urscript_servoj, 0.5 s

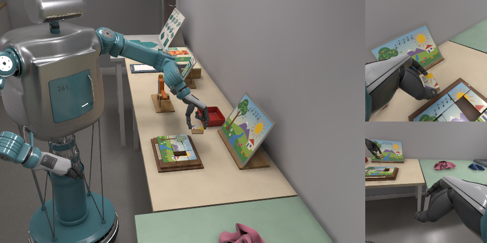R joints 32 50 -14 97 88 -71 6, 497 -271 141, -20 54 -82, 94 34 0, 34, tips 15 13 124, 15 80 125, 6 44 74. L joints 59 52 -58 105 31 -75 99, 589 286 126, 26 -29 -92, -74 -67 0, 29, tips 15 -16 124, 15 -76 125, 7 -45 63. Torso joints 297. Base. Camera 1354 -783 842, -55 69 -47, 77 63 3
servoj([0.5520, 0.8770, -0.2364, 1.6877, 1.5276, -1.2313, 0.0986]) # right
rq_move(166) # right
set_thumb([0.015, 0.013, 0.124]) # right
set_index([0.015, 0.080, 0.125]) # right
set_middle([0.006, 0.044, 0.074]) # right
servoj([1.0381, 0.9110, -1.0116, 1.8412, 0.5434, -1.3095, 1.7228]) # left
rq_move(178) # left
set_thumb([0.015, -0.016, 0.124]) # left
set_index([0.015, -0.076, 0.125]) # left
set_middle([0.007, -0.045, 0.063]) # left
set_torso([0.297])
set_base([0.000, 0.000, 0.0000])

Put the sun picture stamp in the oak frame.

servoj([0.5509, 0.8770, -0.2355, 1.6885, 1.5283, -1.2305, 0.0989]) # right
set_thumb([0.015, 0.012, 0.124]) # right
servoj([1.0003, 0.6163, -1.1192, 1.8091, 0.2920, -1.5649, 2.0063]) # left
rq_move(218) # left
set_thumb([0.016, -0.033, 0.121]) # left
set_index([0.017, -0.060, 0.122]) # left
set_base([0.000, 0.000, 0.0001])
